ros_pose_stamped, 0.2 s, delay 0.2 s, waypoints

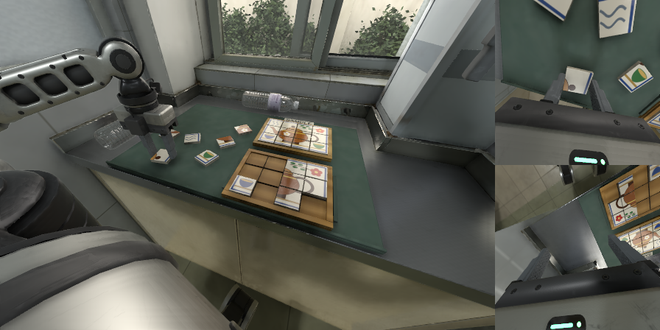R 399 -99 261, 0 0 -100, 0 100 0, 110. L 266 423 35, 0 0 -100, 39 -92 0, 46. Base. Head 34 42. Camera 109 47 299, 61 42 -67, 56 -83 0
right_pose: {position: {x: 0.3990, y: -0.0994, z: 0.2609}, orientation: {x: 0.000, y: -1.000, z: 0.000, w: 0.001}}
right_gripper: {position: 0.1100}
left_pose: {position: {x: 0.2665, y: 0.4235, z: 0.0349}, orientation: {x: -0.980, y: -0.199, z: 0.000, w: 0.001}}
left_gripper: {position: 0.0462}
base: {forward: 0.0000, left: 0.0000, turn_left: 0.000}
head: {pan: 0.600, tilt: 0.734}

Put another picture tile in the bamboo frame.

right_pose: {position: {x: 0.3986, y: -0.0990, z: 0.2612}, orientation: {x: 0.000, y: -1.000, z: 0.000, w: 0.001}}
left_pose: {position: {x: 0.2983, y: 0.3674, z: 0.0631}, orientation: {x: -0.938, y: -0.346, z: -0.001, w: 0.001}}
left_gripper: {position: 0.0391}
base: {forward: -0.0004, left: -0.0001, turn_left: 0.000}
head: {pan: 0.598, tilt: 0.733}
